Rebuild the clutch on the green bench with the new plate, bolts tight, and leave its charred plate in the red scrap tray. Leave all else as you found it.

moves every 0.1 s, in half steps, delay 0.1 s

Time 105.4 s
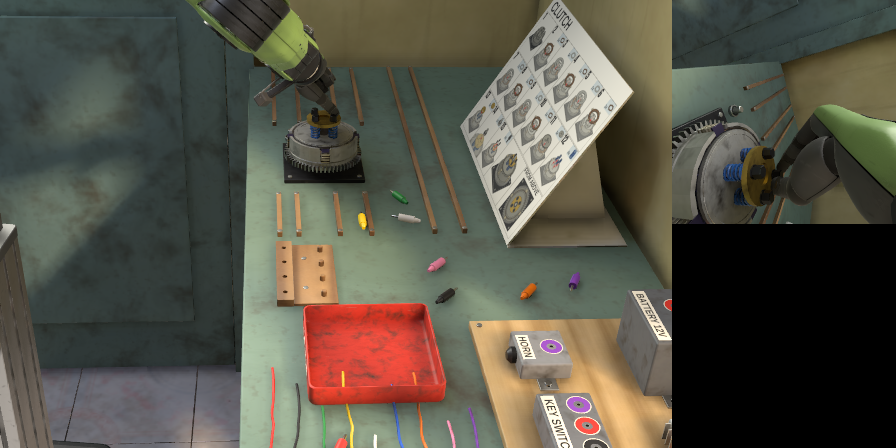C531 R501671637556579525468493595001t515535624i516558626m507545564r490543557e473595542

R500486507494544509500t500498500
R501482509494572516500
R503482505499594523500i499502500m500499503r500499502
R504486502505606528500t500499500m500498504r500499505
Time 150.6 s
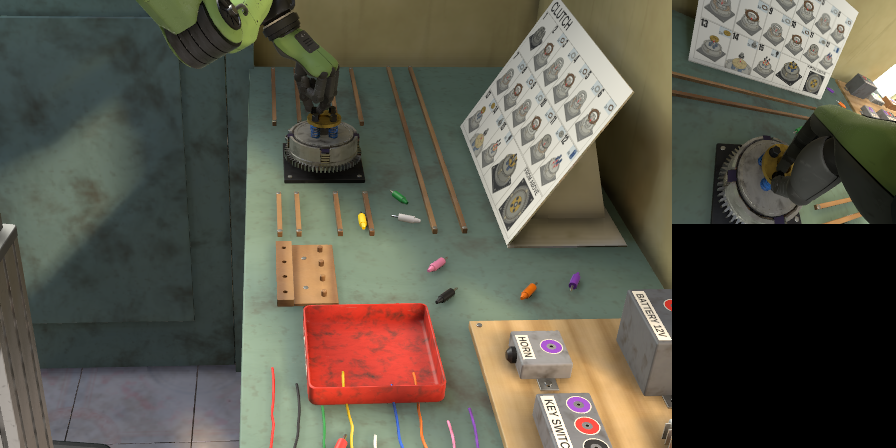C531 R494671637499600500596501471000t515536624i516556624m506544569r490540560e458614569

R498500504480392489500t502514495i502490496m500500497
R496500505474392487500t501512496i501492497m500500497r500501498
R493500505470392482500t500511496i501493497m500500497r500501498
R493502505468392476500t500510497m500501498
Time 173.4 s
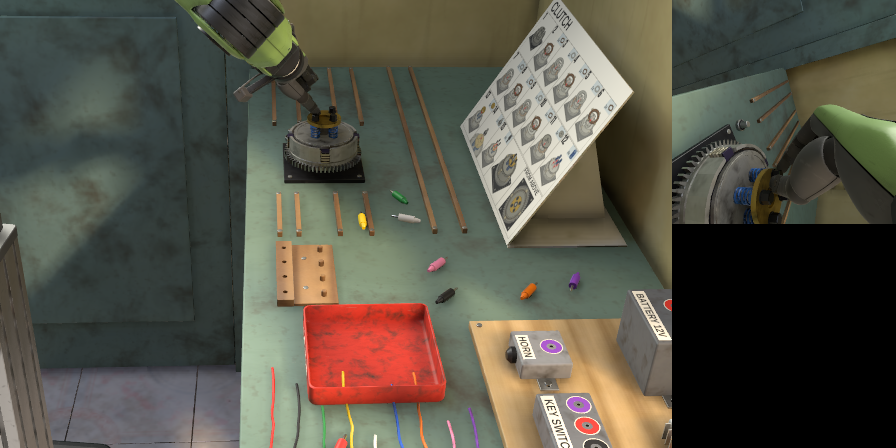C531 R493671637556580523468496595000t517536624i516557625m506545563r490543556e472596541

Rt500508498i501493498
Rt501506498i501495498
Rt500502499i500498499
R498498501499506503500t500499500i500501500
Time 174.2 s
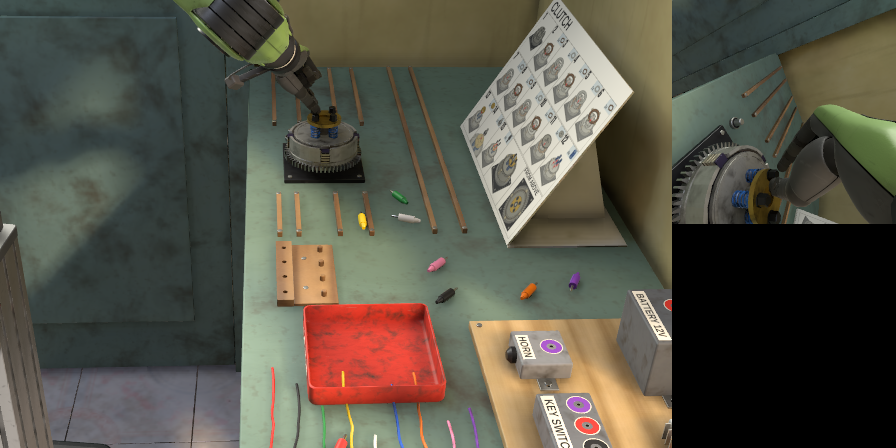C531 R494669637552585505498496600003t516533624i516559625m506545563r490543556e470599543

R506488501508606533500t499499500i499502500m500498504r500499505
R508492497516608533500i499502501m500499507r500497506
R510494490522608528500m500500504r500498506
R511496485526608523500t499499500i500501500m500500503r500499505
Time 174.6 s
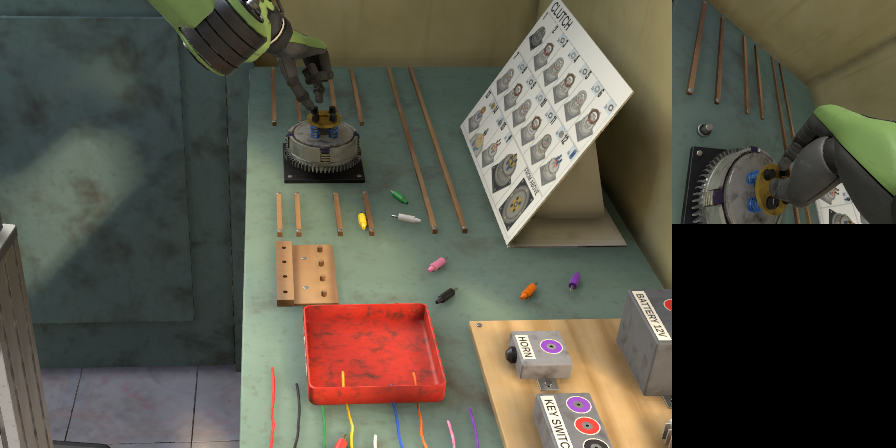C531 R493668636529594484561495579005t516533624i515562625m506543568r490540561e466606550

R511496480527608518500m500500502r500500504
R508498480526608513500m500500502
R506498481525608507500m500500502
R504498481521608502500m500500502
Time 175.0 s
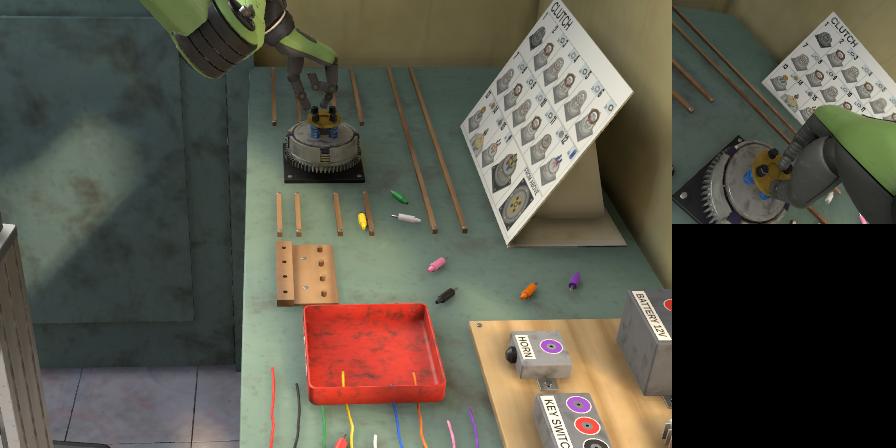C531 R494668632504600492600496503006t515532624i516562625m507543571r490540566e461612561

R502496482519608496500m500500502
R500498483520610491500m500500502
R498506487525608483500m500500502
R496512491526604477500
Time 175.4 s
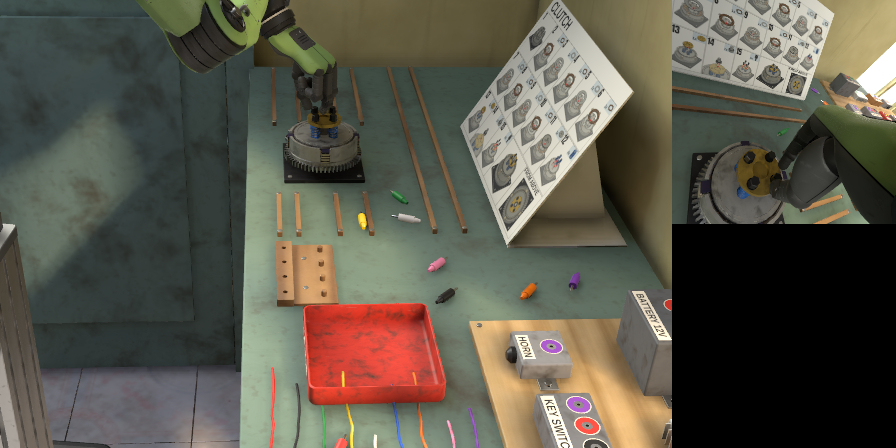C531 R494668630508600504573497432005t515532624i516562625m507543574r490540566e456614573

R495516493526586475500
R495516496523564477500
R497512495514536485500
hold
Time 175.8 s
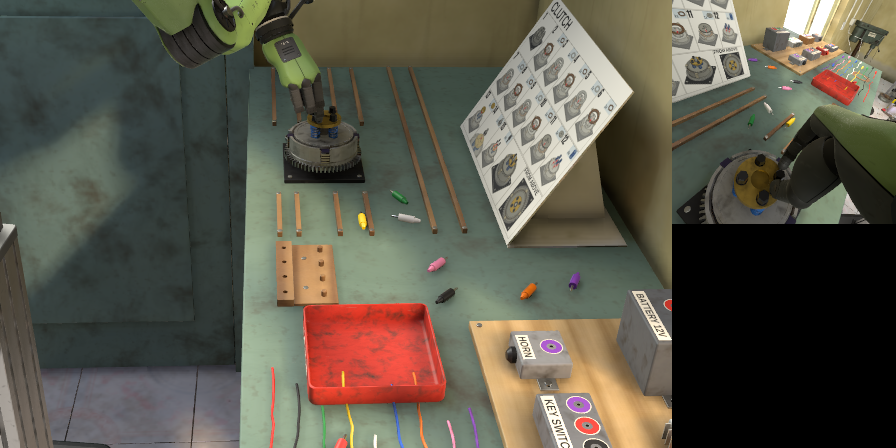C531 R494671629527596511533502406006t515532624i516562625m507543574r490540566e453616579

R500500500502502499500
hold
Rt500503500i500498500
Ri500497500
R500498500498496501500t500501500i500498500
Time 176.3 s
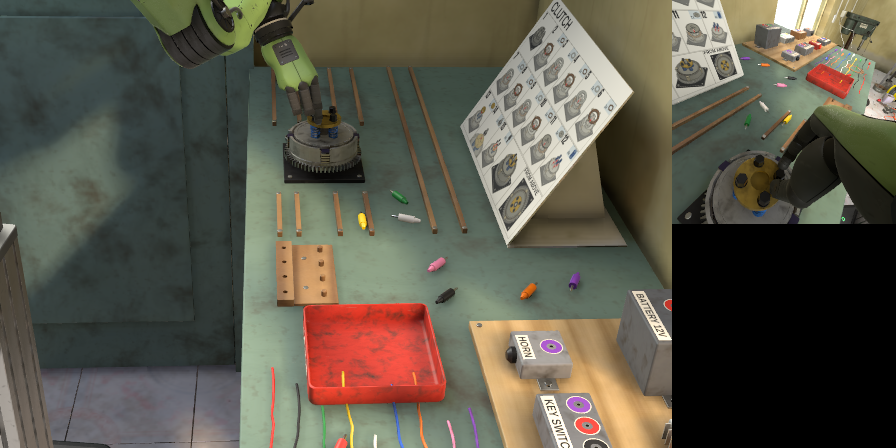C531 R494671629527596511532502405004t515533624i516561625m507543574r490540566e453616579

R503498501496488505500t501507498i501493498m500500499r500500499
R503498501491476511500t500501500i500499500m499500500r500501500
R506498501484454519500t501506498i501494498m500500499r500500499
R506498501479434522500t502515495i503485494m500500497r500500497
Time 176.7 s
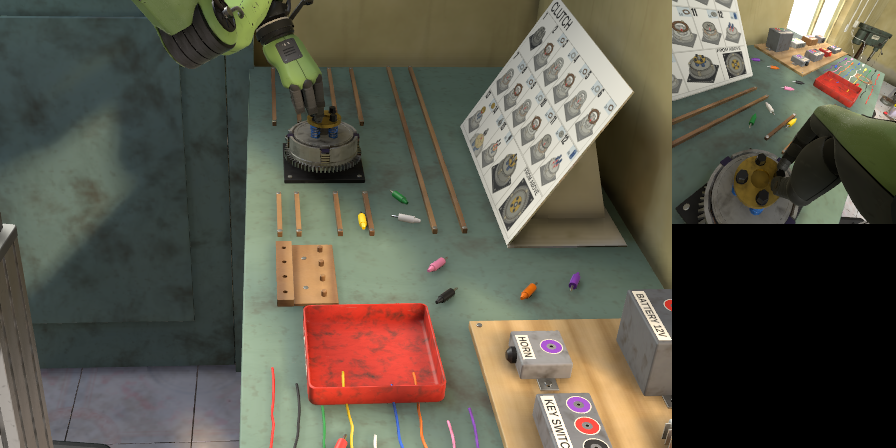C531 R494671630521597510543500410001t515535624i516559625m506543574r490540565e453616578

R507500500477412523500t502522491i504478490r500500497
R506498501475398520500t502520492i503480492m500500497r500500497
R504500502476392514500t503520492m500500497r500500497
R501500504474390508500t504520492i502483492m500500497
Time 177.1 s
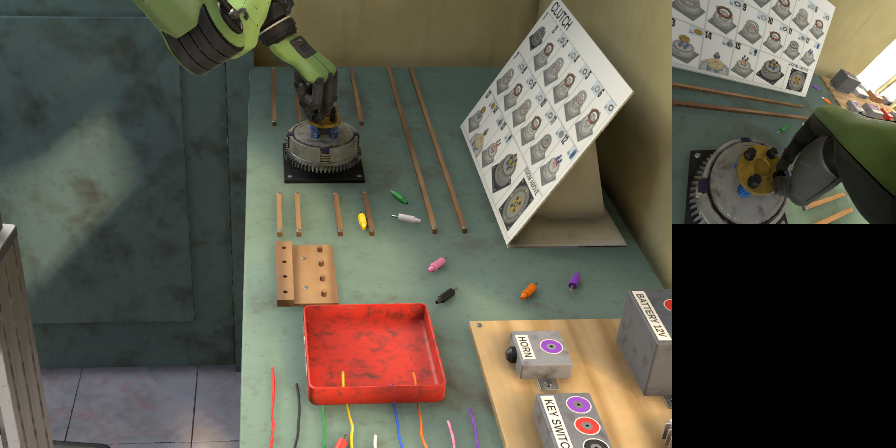C531 R495671630503600499589497454000t514537623i516556624m506543570r490540562e457614570

R499502506475390503500t504518493i503485493m500500497r500500497
R498500504473390497500t503515495i502487495m500500497r500501497
R495500503474390491500t504514495i502489496m500500497
R495502503475392485500t503513495i502490496m500500497r500501498
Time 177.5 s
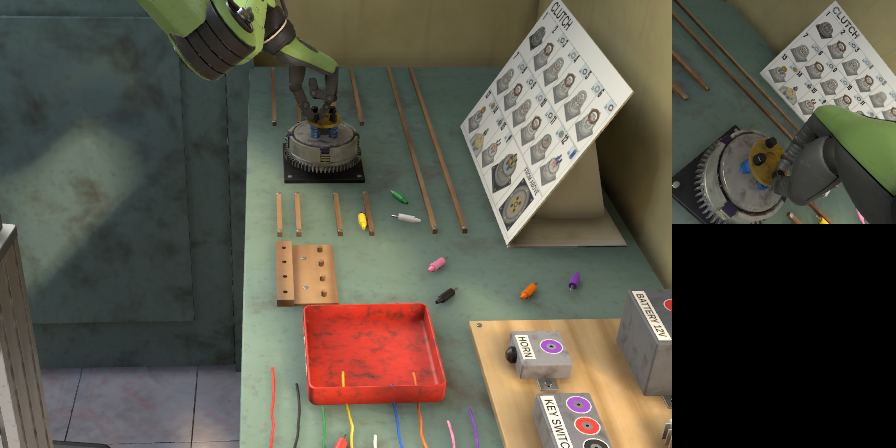C531 R494671630512598483591496540000t515536624i516556624m507544566r490541558e463609555

R494504502479400483500t502512496i502491497r500501498
R493504500483410483500i501491497m500501498
R494504499491432487500t501513495i501490496r500501499
R497502499496452491500r500501500
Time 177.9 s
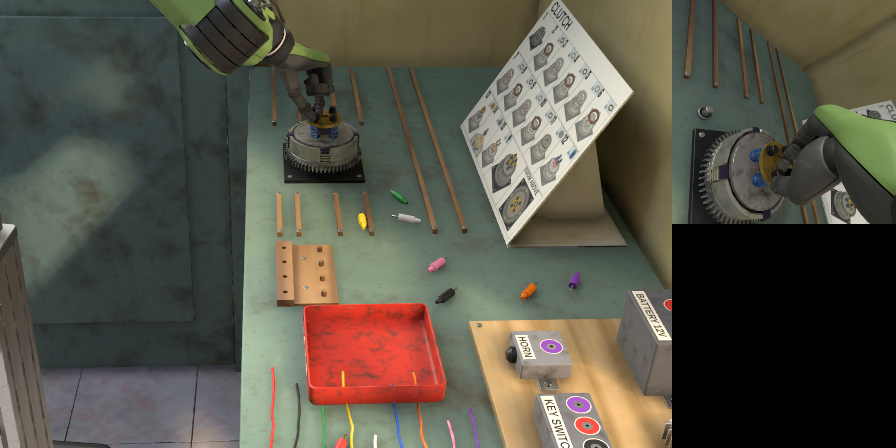C531 R494671630534593485550496587000t516536623i516557625m507544563r490542556e468602545

R498502501498474494500t502512496m500501499
Rt502514496i502489496
R500502500500500500500t502515495i502488495
Rt502516494
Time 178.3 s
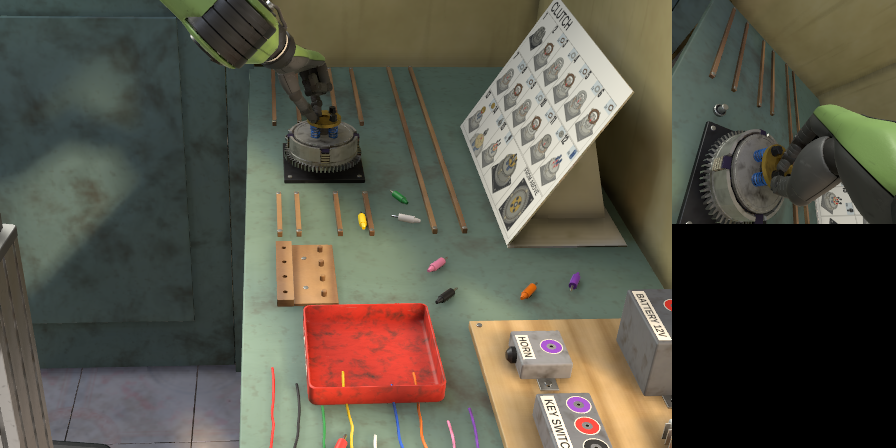C531 R494671630537592488539496592000t516536624i516557624m507545563r490543556e469601544

Rt501512496i501491497
Rt500504499i500497499
Rt500499500i500501500
Rt500497500i500502500
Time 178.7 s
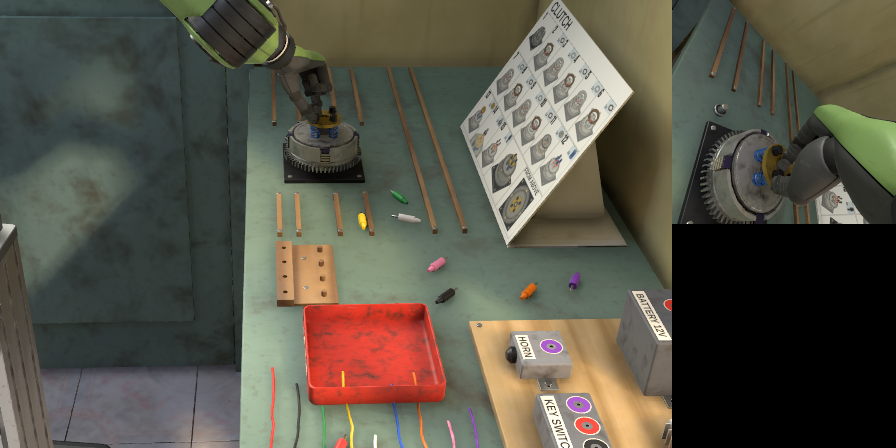C531 R494671630537592488539496592001t515536624i516558625m507545563r490543556e469600544

Rt500497500i500502500
hold
R498498501
Rt500498500i499502500m500500502r500498504
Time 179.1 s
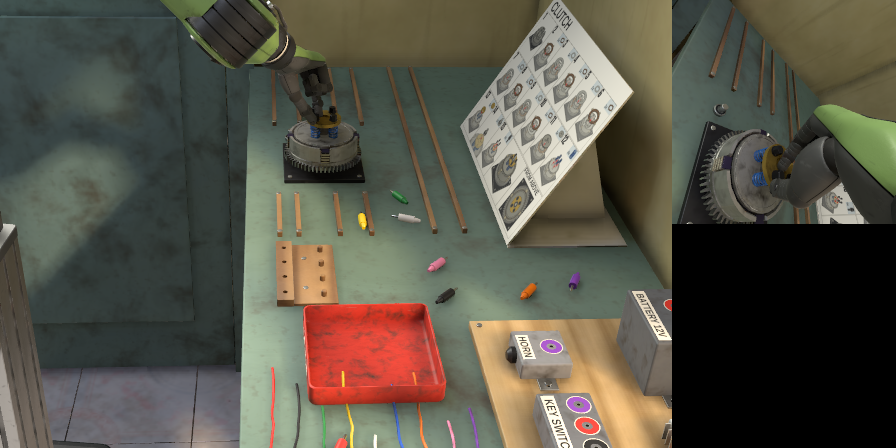C531 R494671630537592488539496592005t515533624i516560625m507545563r490543556e469601544

Ri499503501m500497505r500499505
R500496500m500498508r500499505
R500490500t500499501m500499504r500499506
R500486500502502499500i500501500m500500502
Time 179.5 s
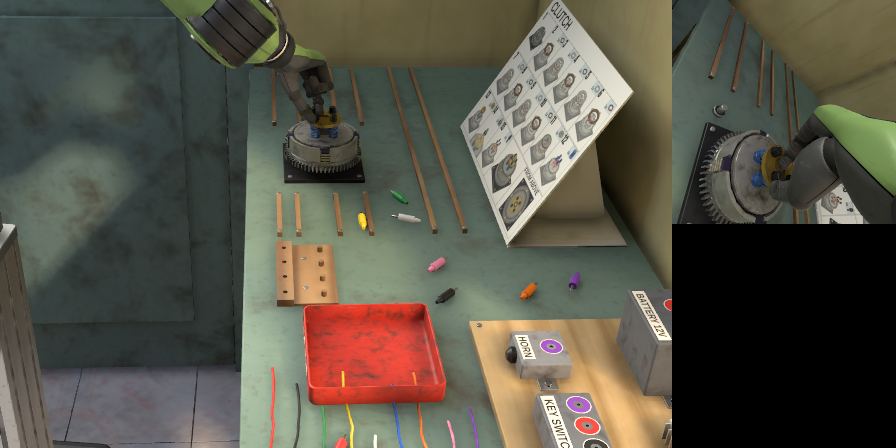C531 R494671630537592488539496592007t515531624i515563626m507543569r490541561e469600544

R500484500502506499500m499500502
R500486500502522503500
R502490503506544508500m500500502r500500501
R508494509513574515500m500500502
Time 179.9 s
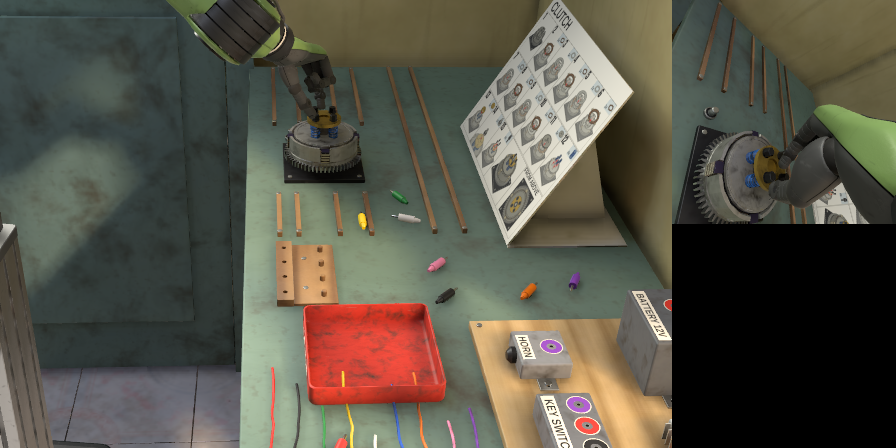C531 R494668630535593486549495587008t515530625i515564625m506543571r490540565e470599544

R515498511520596518500m500500502
R523498516524608517500m500500502
R526498521526610513500m500501502
R529496521528610509500
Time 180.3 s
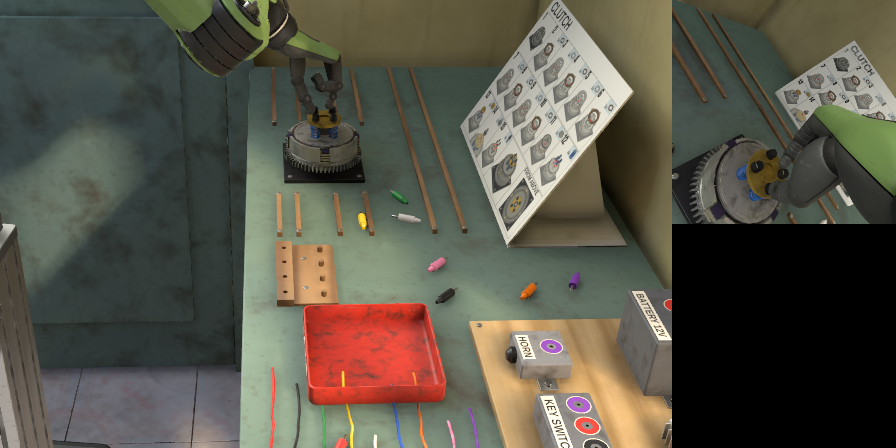C531 R497668633512598484593495535008t515530625i515564625m506543573r490540566e464608555

R528498519528610505500
R522502514526612502500
R514510510519608499500
R507514503512588496500
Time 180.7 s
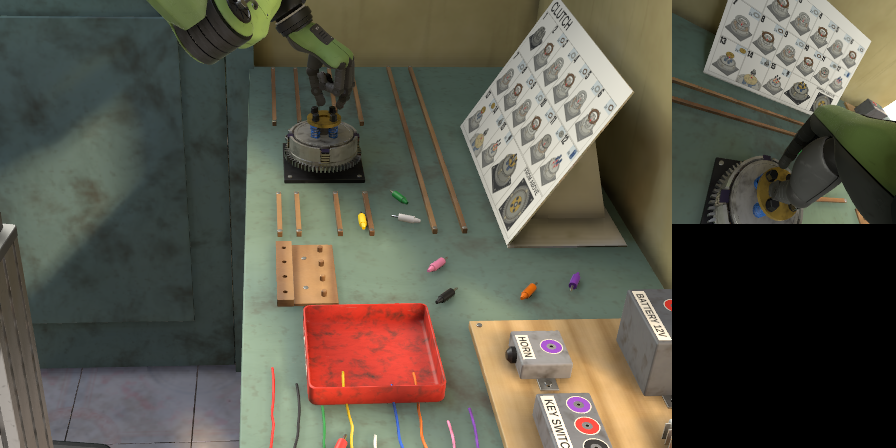C531 R501669637501600499590499457008t515530625i515564625m506544574r490540566e459612574

R502514499507564495500
R501510497503536498500
hold
hold
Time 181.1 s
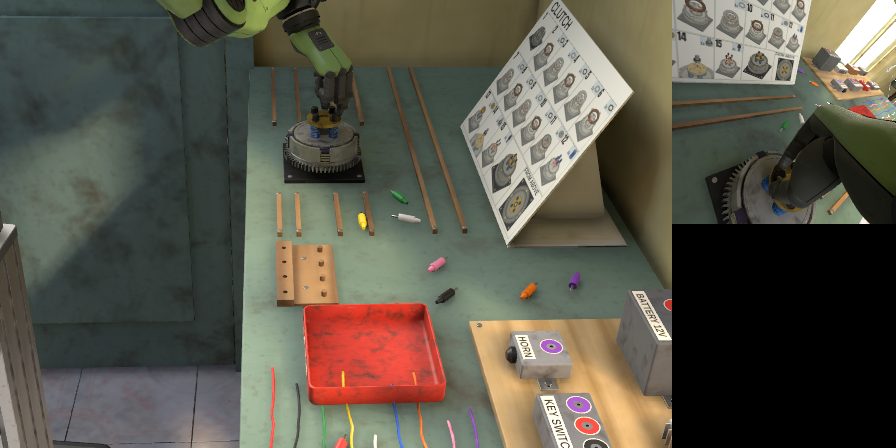C531 R501671638503600503566500425008t515530625i515564625m506544574r490540566e456611587

hold
R499498498t500505500i500496500
Rt500506499i500495499
R501500497500498500500t502518494i503483494m500500498r500500498
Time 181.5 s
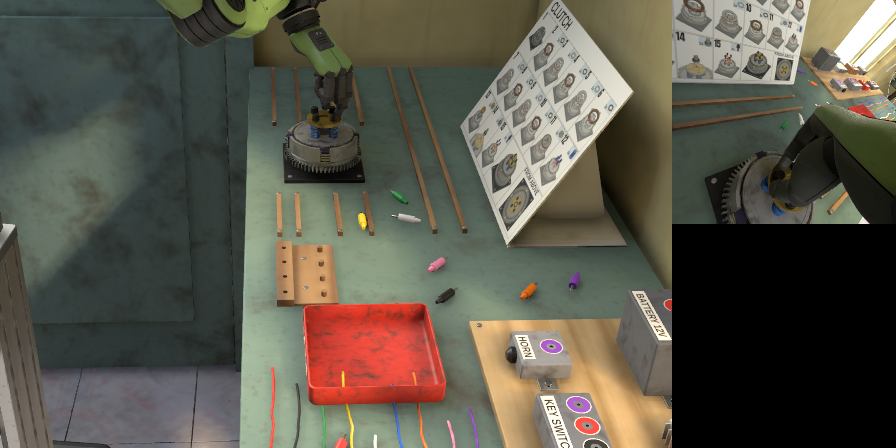C531 R501671638503600503567500425005t515533625i515562626m506544574r490540566e456611587

R501500497500496500500t500504499i500497499m499500500r499500500
R500500500498490501500t501512496i502490497m500500498r500500498
R500498500498478501500t502520492i503483493m500500497r500500497
R502500499497456502500t503522491i504480492
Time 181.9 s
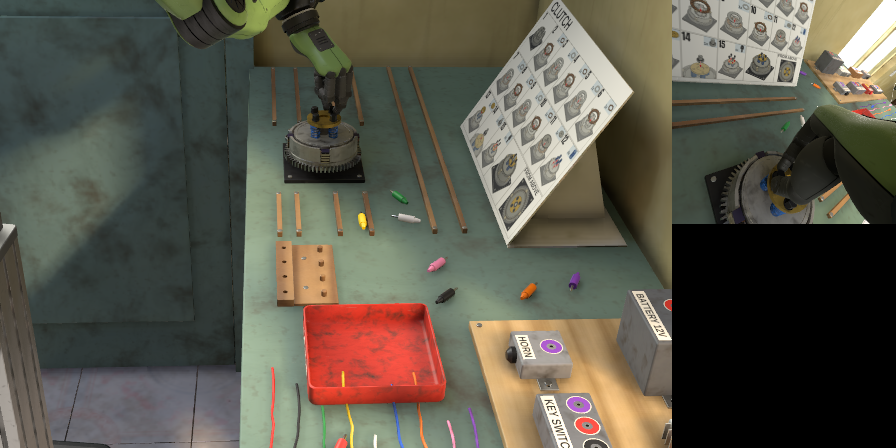C531 R501671638502600502570500429000t515537624i516558624m506544573r490540564e456611586

R502500499495434503500t503519493i503482493m500500497r500500497
R503500501490412502500t504517493i499484493m500500497r500500497
R503500505484398501500t508514495i495489495m500500497
R501502504476392497500t509511496i498491496m500500497r500501497
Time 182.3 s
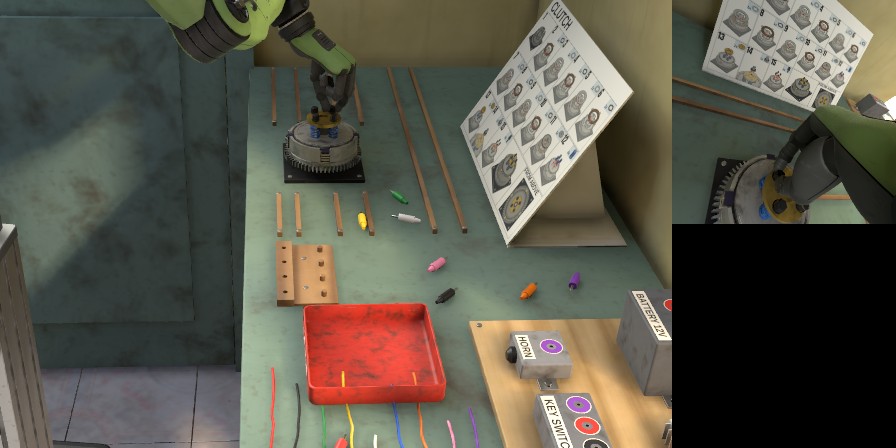C531 R501671638500600497596499473000t512537623i518556624m506544568r490540560e459612576

R496500505473392492500t506511497i499493498m500500497r500501497
R495500506469392487500t504510497i500495498m500500497
R493502507467392484500t501509497i500495498m500500497r500501498
R493504505469400480500t500507498i501495498m500501498
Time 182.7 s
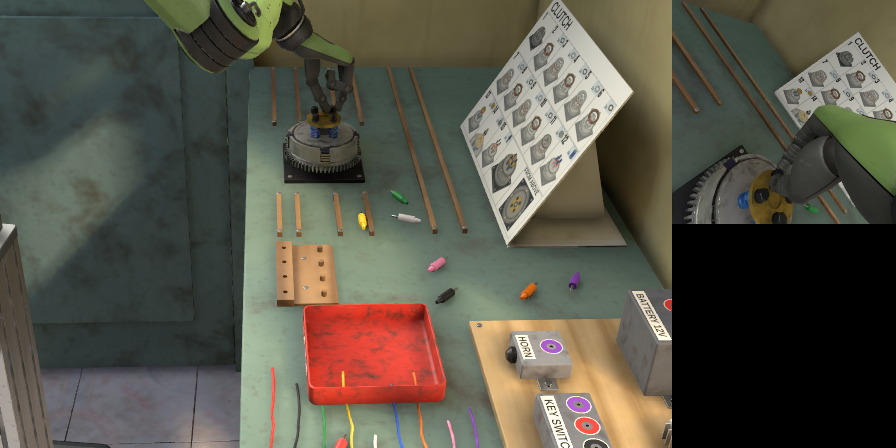C531 R501671638515597481588496548000t518536624i516558625m506544565r490541557e462611563

R492504503475412478500m500501498r500501499
R494502502485432481500t500509497i501493497r500501499
R496502501491452487500t501511496i501492497
R496502501497476492500t501512496i501491497
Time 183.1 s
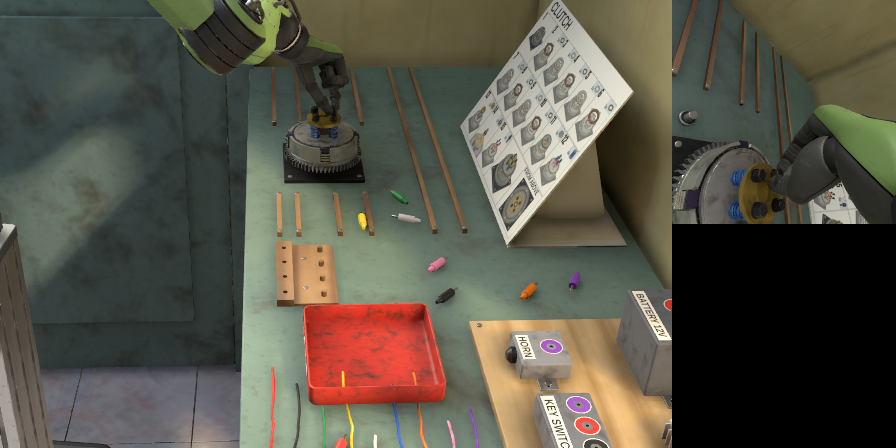C531 R501671638539590482547497588000t517536624i516557624m506545563r490543556e465607555

R498500501499492498500t501514495i502489496
Rt501515494i502487495
Rt501515495
Rt501511497i502490497
